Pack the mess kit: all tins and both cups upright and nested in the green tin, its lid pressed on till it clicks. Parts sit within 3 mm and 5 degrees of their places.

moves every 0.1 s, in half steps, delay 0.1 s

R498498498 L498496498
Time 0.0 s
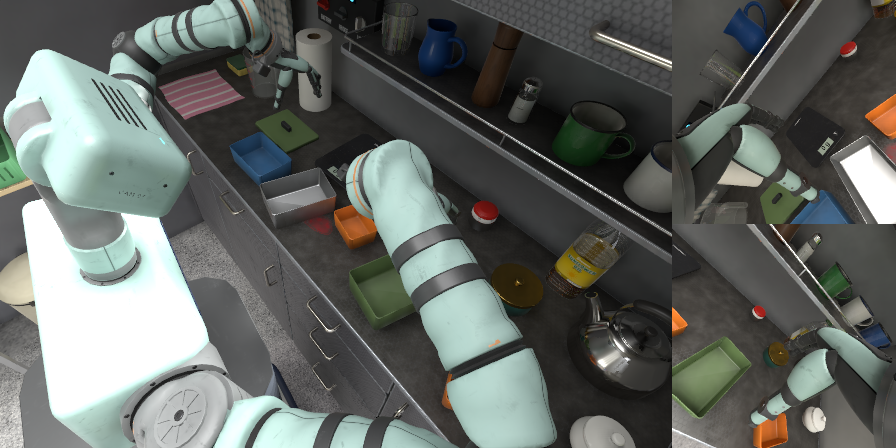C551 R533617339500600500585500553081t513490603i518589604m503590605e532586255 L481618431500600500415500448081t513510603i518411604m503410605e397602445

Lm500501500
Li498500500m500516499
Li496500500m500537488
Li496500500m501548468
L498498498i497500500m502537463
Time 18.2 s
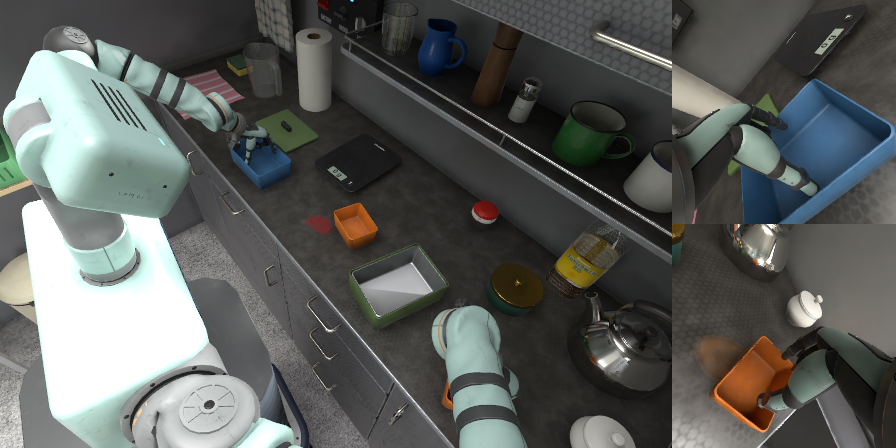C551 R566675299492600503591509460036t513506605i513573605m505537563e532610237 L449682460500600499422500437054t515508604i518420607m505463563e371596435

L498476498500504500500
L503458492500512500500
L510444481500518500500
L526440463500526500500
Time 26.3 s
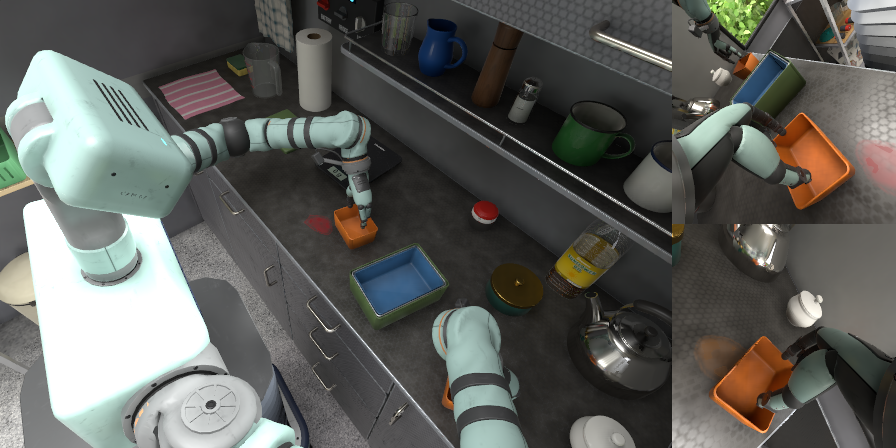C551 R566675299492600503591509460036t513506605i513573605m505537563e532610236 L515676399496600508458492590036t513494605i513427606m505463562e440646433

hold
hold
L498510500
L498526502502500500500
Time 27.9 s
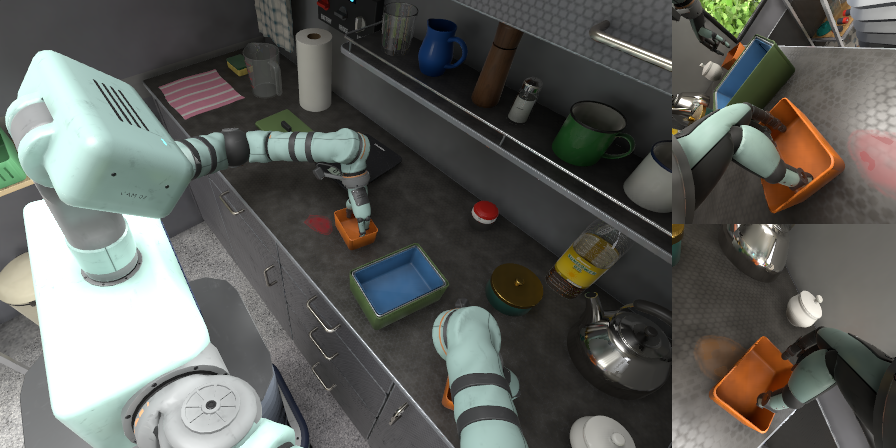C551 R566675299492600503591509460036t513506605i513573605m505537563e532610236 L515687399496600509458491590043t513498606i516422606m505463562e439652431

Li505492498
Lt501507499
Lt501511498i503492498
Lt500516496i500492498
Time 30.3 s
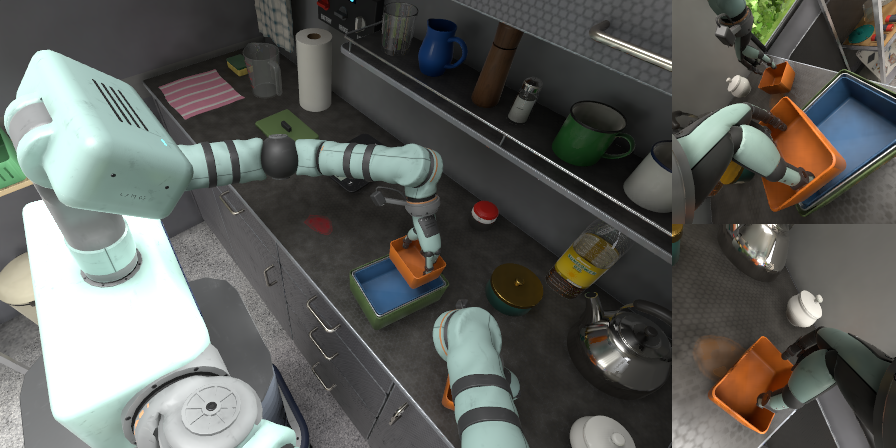C551 R567675299492600503591509460036t513506605i513573605m505537563e532609236 L545666361495600508454490588043t515498606i517421606m505463562e471635404

hold
L496498502
hold
L496500500
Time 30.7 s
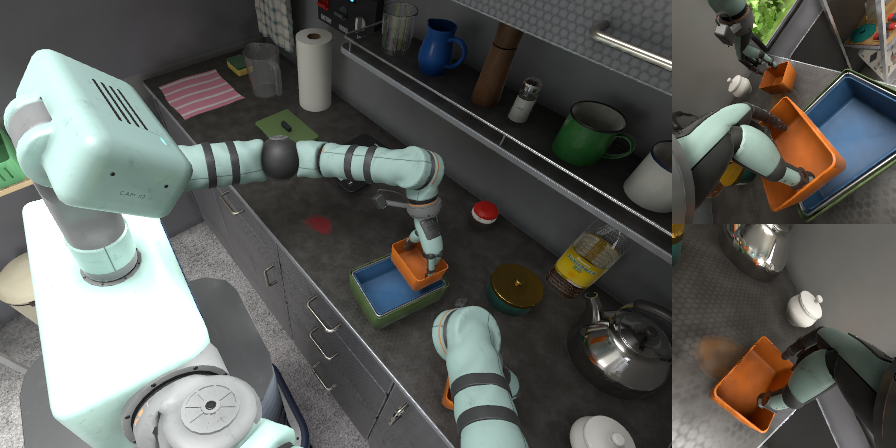C551 R566675299492600503591509460036t513506605i513573605m505537563e532609237 L546667361496600508454491588043t515498606i517421606m505463562e471635403

L496510500500502500500
L494522501498504500500
L494536501
L496546500500502500500
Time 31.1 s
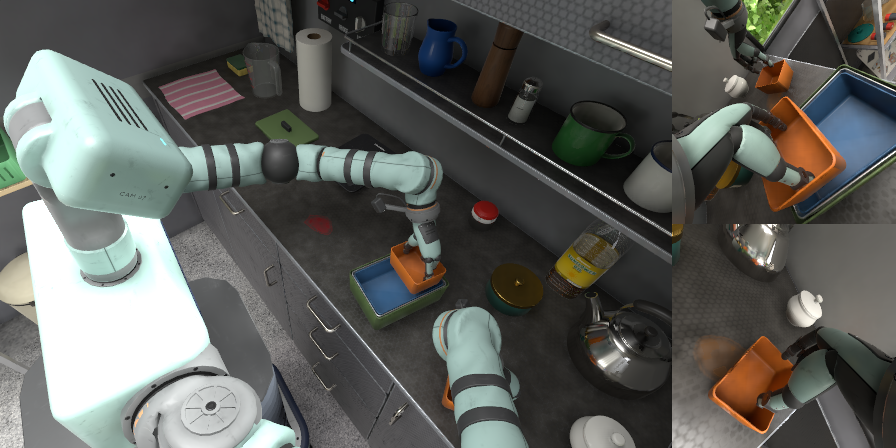C551 R566675299492600503591509460036t513506605i513573605m505537563e532609236 L545671360496600508455491589043t515498606i517421606m505463562e471637403

L498544500
L496538500
L496530502
L496522500
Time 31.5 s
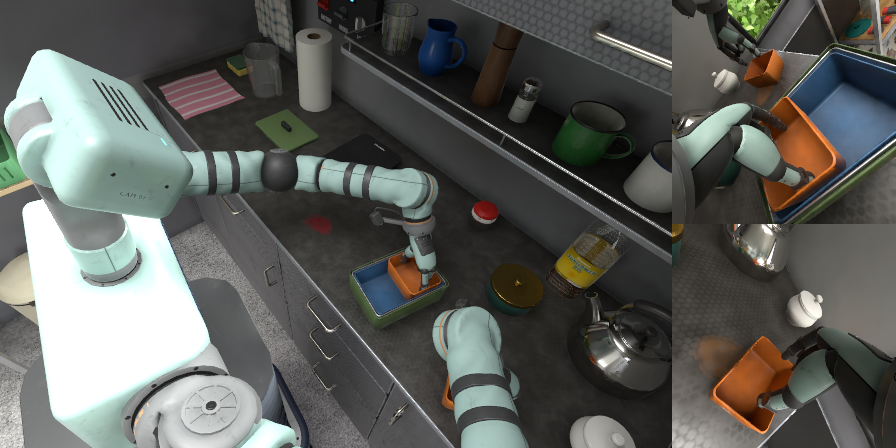C551 R567675299492600503591509460036t513506605i513573605m505537563e532609236 L545681360496600508456491589043t515498606i517421606m505463562e470642401

L496514500
L496506502
hold
L496500500
hold
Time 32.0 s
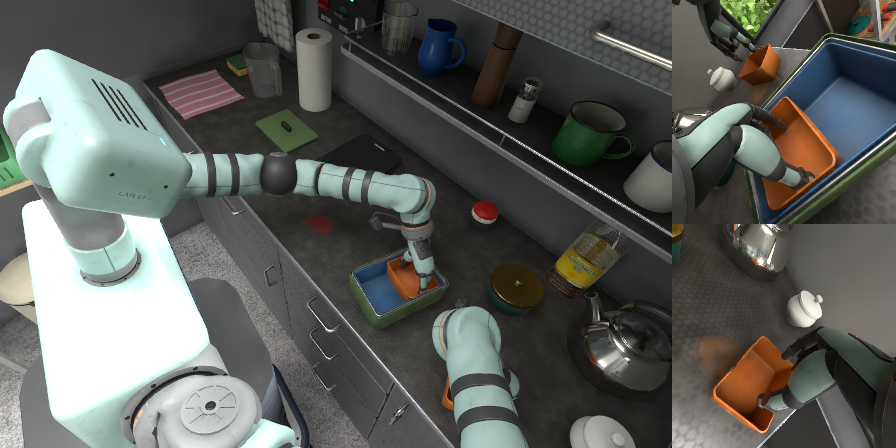C551 R566675299492600503591509460036t513506605i513573605m505537563e532609236 L545684360496600508456491589043t515498605i517421606m505463562e470644401

L498500502
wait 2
R500512502
R500528502502502500500
R498540500
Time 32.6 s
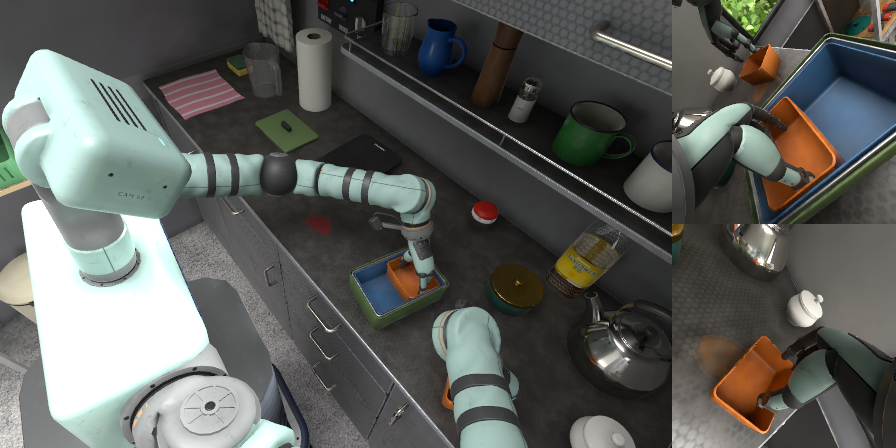C551 R566676299492600503591509460036t513506605i513573605m505537563e532610237 L545684360496600508456491589043t515498605i517422606m505463562e470644400

R498542500
R498532502
R498518502
R498506502
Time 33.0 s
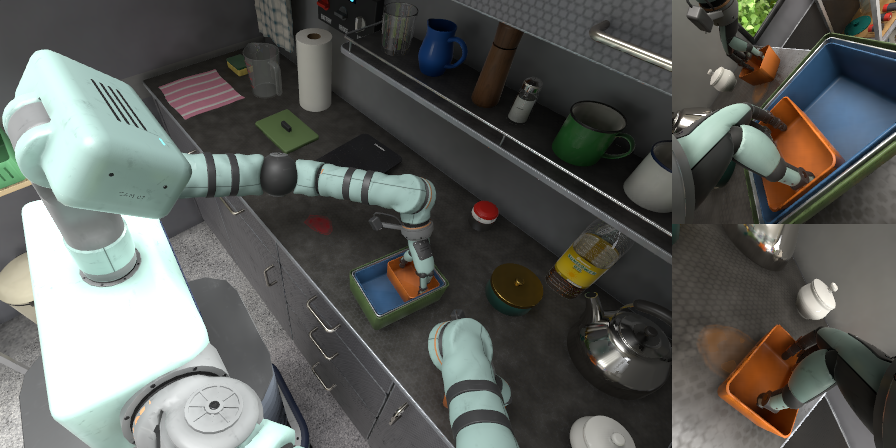C551 R567685299492600504591509459036t513506605i513573605m505537563e533615238 L545684360496600508456491589043t515498605i517422606m505463562e470644400

R498500500
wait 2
R498496502
hold
R498496502
R498496504
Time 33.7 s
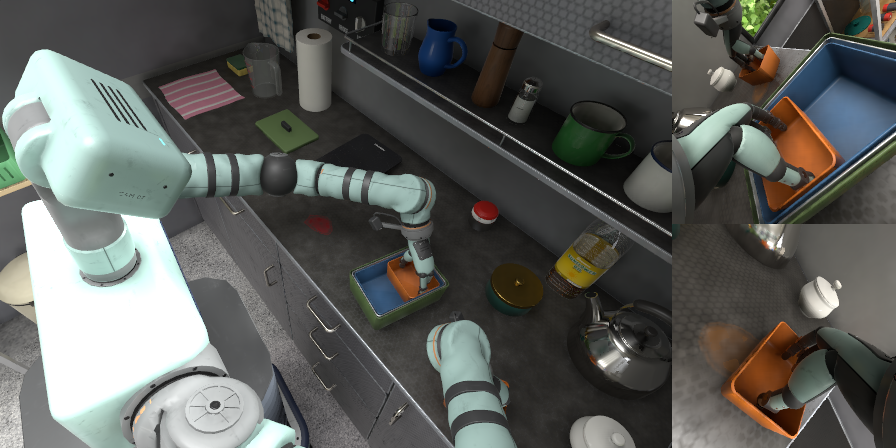C551 R567687299492600504591509459036t513506605i513573605m505537563e533615238 L545684360496600508456491589043t515498605i517422606m505463562e470644400

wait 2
R498496500
hold
Rt501497501i503502501
Rt501496501i503508499
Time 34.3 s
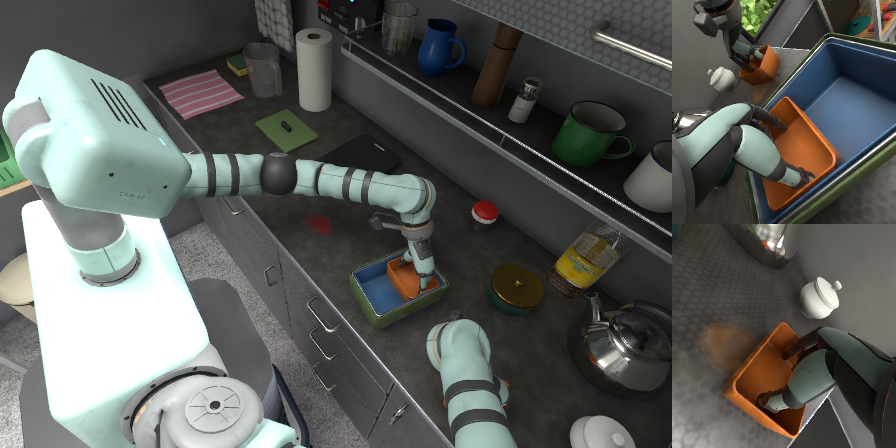C551 R567687300492600504591509459036t513506605i513573606m505537563e534615238 L545684360496600508456491589043t515498605i517422606m505463562e470644400

Rt501496501i504508500
Rt500494500i503508499
Rt500492499i503508499
Rt500488497i503508498
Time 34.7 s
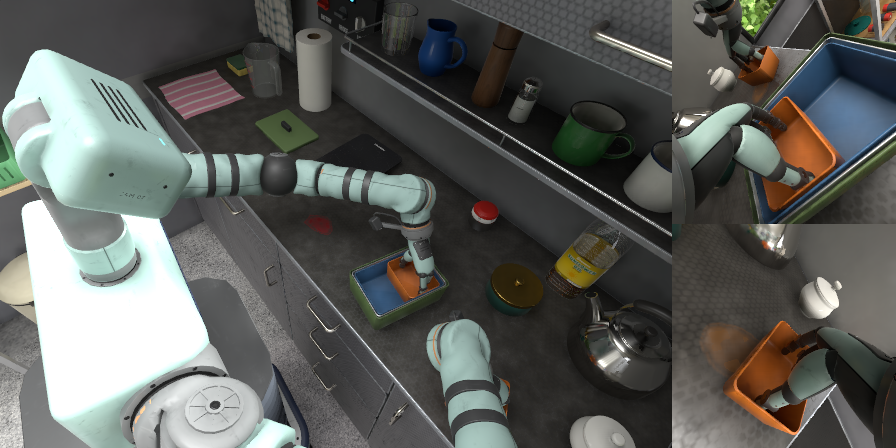C551 R567687300492600504591509459043t514503606i517579606m505537563e534615238 L545684360496600508456491589043t515498605i517422606m505463562e470644400

Rt499484496
Rt500484496
Rt500484496i500508498
Rt500484496i498508498
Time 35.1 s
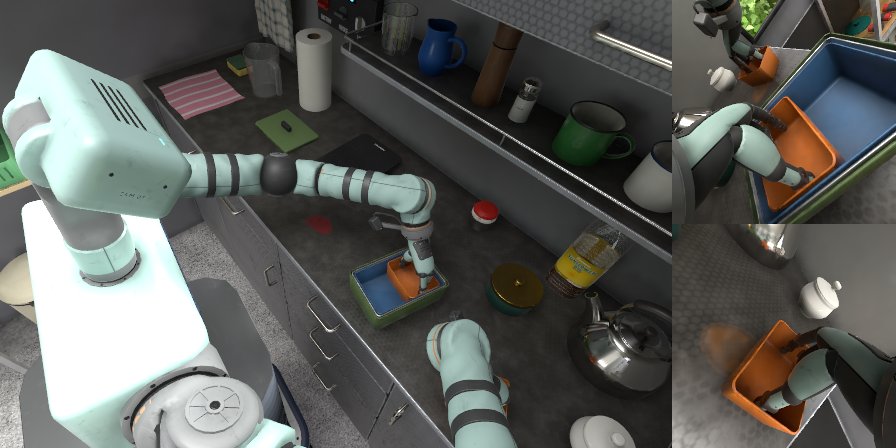C551 R567687299492600504591509459043t514502606i519578606m505537563e534615238 L545684360496600508456491589043t515498605i517422606m505463562e470644400

Ri497508498
hold
hold
hold
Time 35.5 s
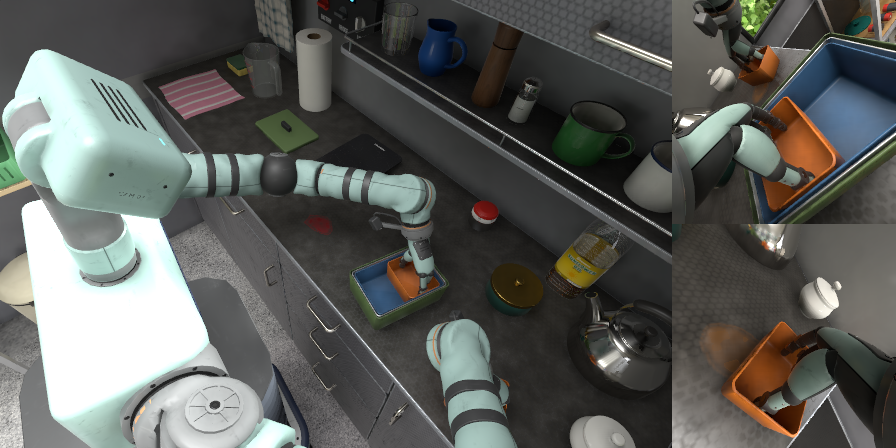C551 R567687300492600504591509459043t514501606i516577606m505537563e534615238 L545684360496600508456491589043t515498605i517422606m505463562e470644400

hold
R498498500
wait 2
Lt498500499i496504499
R496496500 L496496500
R496490500 L496492502t498499499i496504499
R498478502500502500500 L498486502t499498500i498503500
R493460505500506500500 L496468500t499497500
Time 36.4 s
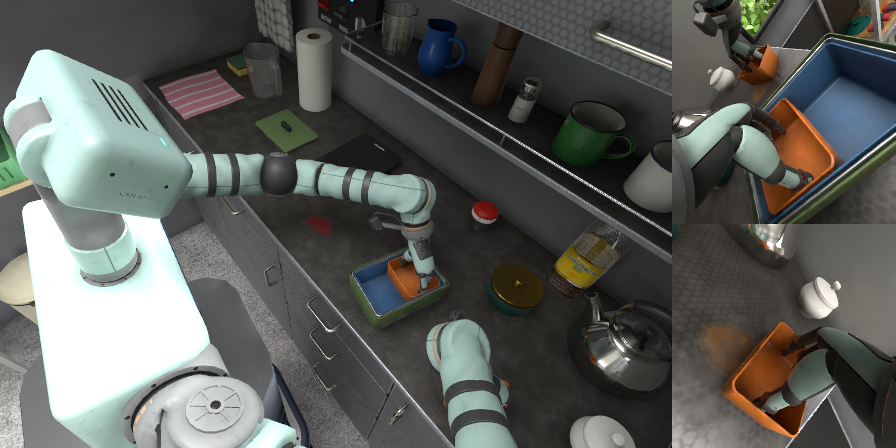C551 R567686299492600504591509459044t514501606i516577606m505537563e533615238 L545684360496600508456491589040t513498605i513426605m505463562e470644401

R487446511500514500500 L494450501t500495500i500507500
R477436528500520500500 L489432509500496500500t499500500i500501500
R465436546500524500500 L482422520500492500500t500499500i500502500
R451446563498526500500 L467432541500492500500i500497500
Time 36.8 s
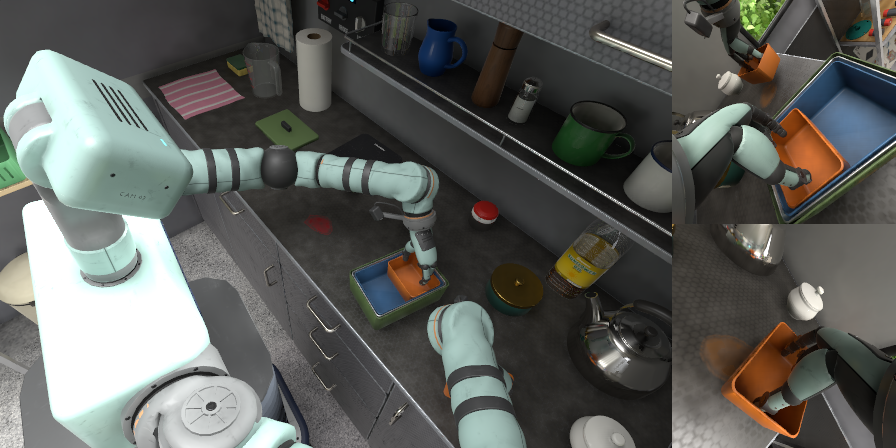C551 R564676302492600505586509451044t514500606i516577606m505537563e534610241 L545674361496600508455491589034t513494605i513431605m505463562e470639403

R442460574498526500500e525476587 L451448561500490500500
R439472580500528500500e520470597 L440464574500488500500
R439480580500528500500e513472604 L435476577498488502500
R437486578500528500500e507482603 L435482577498488502500
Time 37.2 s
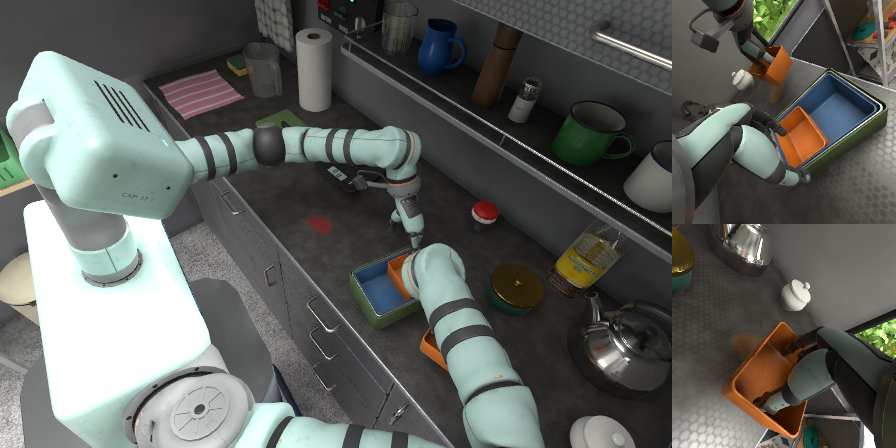C551 R553667318494600506574509434044t514500606i516577606m505537563e539605258 L536662373496600508448491585036t513494605i513428605m505463562e462636417

R437492578500528502500e501496605 L435490579500488502500
R437494580500526502500e492496606 L435494579500488502500
R437498578500526500500e487502601 L435496579500488500500
R437500576500528500500 L433502579500488502500
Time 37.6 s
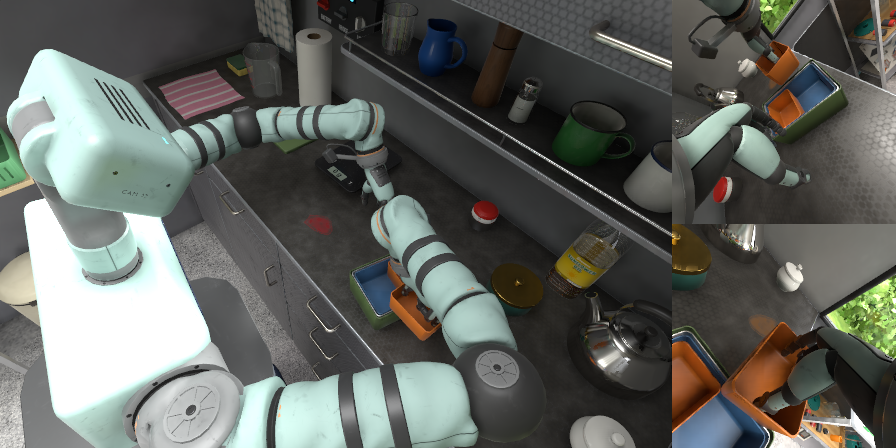C551 R540665335495600507559509419044t514500606i516577606m505537563e539601281 L522660390495600507440491580036t513494605i513428605m505463562e447637432

R444500570502526500500 L435502577500488502500
R460502550502518500500 L442506572500490502500
R477502526502510500500 L451508559502490502500
R489500507 L468508537
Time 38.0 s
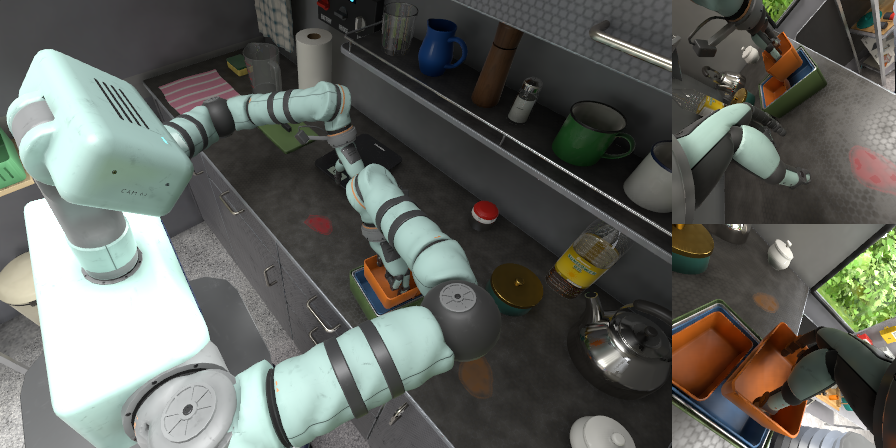C551 R528666350497600507543508410044t514500606i516577606m505537563e535604299 L508661408494600506433492574036t513494605i513428605m505463562e430637441

R498498498 L484508516500496500500
L494504503500498500500
L498500500
hold
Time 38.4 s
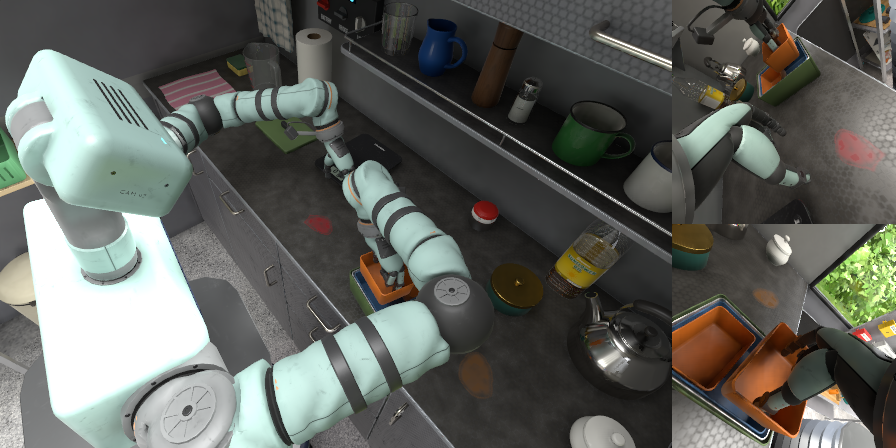C551 R527667352497600508541509409044t514500606i516577606m505537563e534605301 L504663413494600506431491571036t513494605i513428605m505463562e423638443

hold
hold
hold
L501496494
R501498494
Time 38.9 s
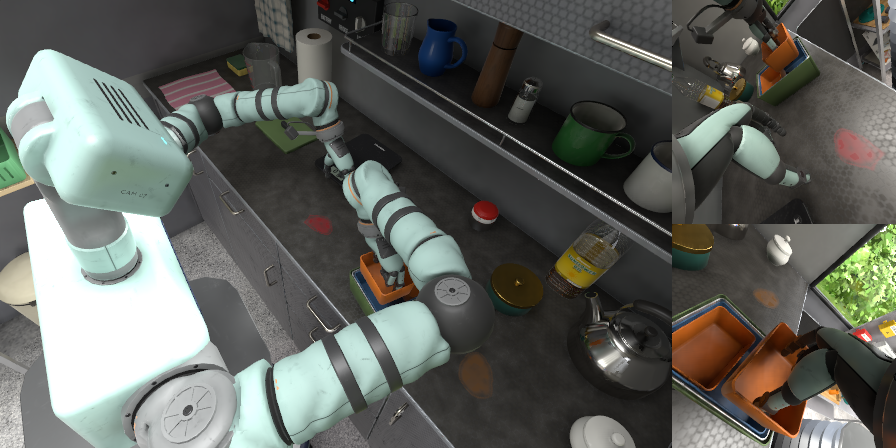C551 R527667352497600508541509409044t514500606i516577606m505537563e534605301 L504663413494600506431491572036t513494605i513428605m505463562e423638443

hold
hold
hold
R498510496500498498500
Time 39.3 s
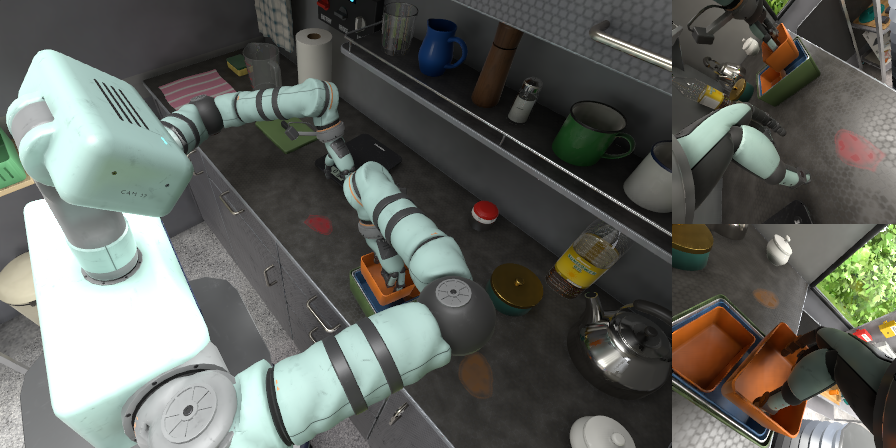C551 R527667351497600508541509409044t514500606i516577606m505537563e534605300 L504663413494600506431491572036t513494605i513428605m505463562e424638443

R499524494
R499538494500498498500
R498546496
R498544498
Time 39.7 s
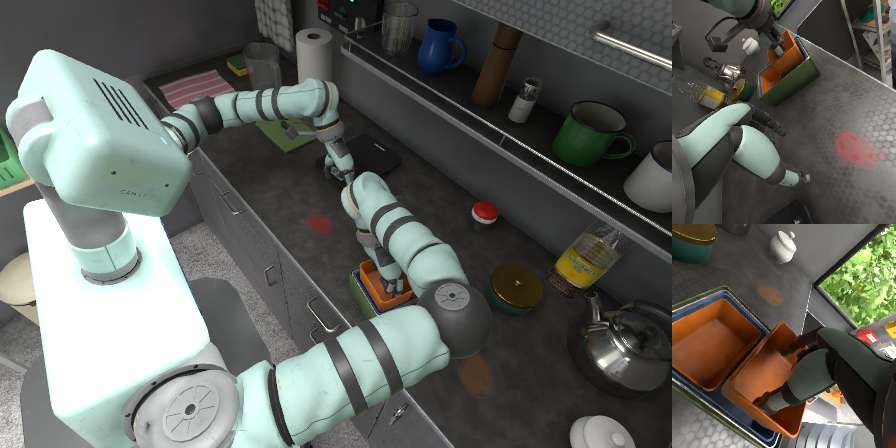C551 R527674351498600508543508410044t514500606i516577606m505537563e535608301 L504663413494600506431491572036t513494605i513428605m505463562e424638443

R498538498
R498530498
R498522498
R500514498 L498498496
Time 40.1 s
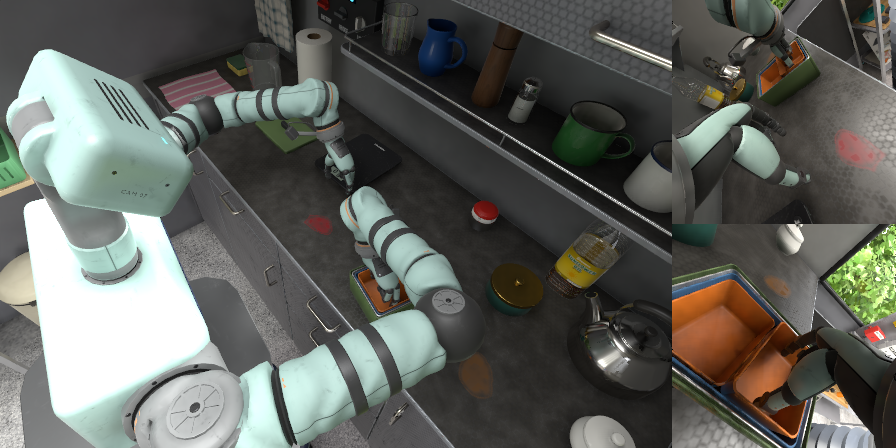C551 R527682351498600508543508410044t514500606i516577606m505537563e535615302 L504663413494600506431491572036t513494605i513428605m505463562e424638443

R500508496
hold
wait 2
Rt496503499i502494500
Rt493504499
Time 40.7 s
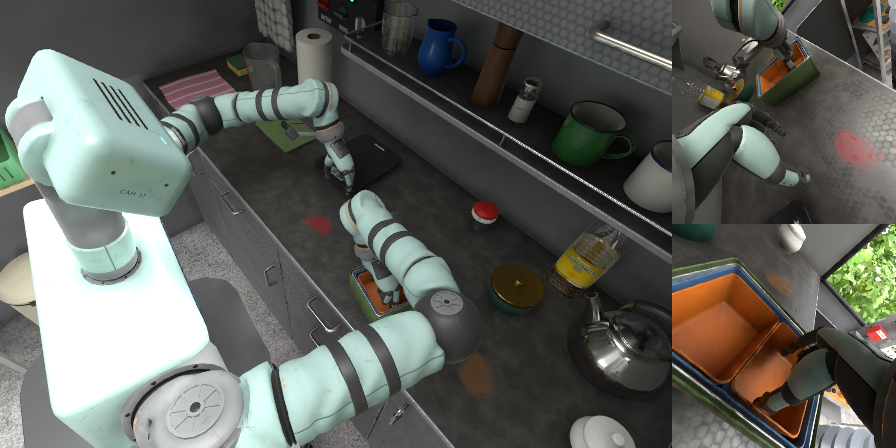C551 R527684351498600508543508410044t514500606i516576606m505537563e535616302 L504663413494600506431491572036t513494605i513428605m505463562e424638443

hold
R498498498t497502499
Rt502500500
L498496498
hold
